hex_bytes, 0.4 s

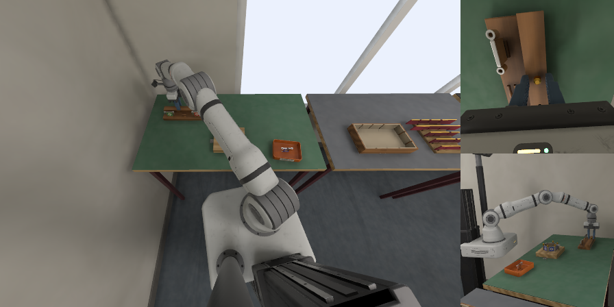R -306 655 703, 0 100 -1, 0 1 100, 26. Base. Camera 706, 0 87 50, 100 0 0

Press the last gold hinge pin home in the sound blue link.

8027F87F8800800800FF1800800800
